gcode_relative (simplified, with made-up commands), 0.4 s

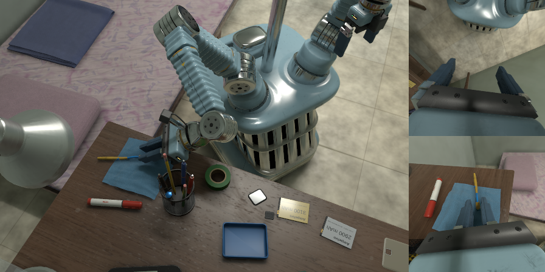R 258 -632 34, -41 -74 -54, -87 49 0, 21. L 312 -26 176, 0 0 -100, 0 100 0, 94. Camera 754 -735 878, -47 26 -84, 50 87 0

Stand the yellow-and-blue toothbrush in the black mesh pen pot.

T1 G91 G1 X-3.4 Y-6.2 Z-10.5 A0.4 B-0.4 C0.0 S21.5
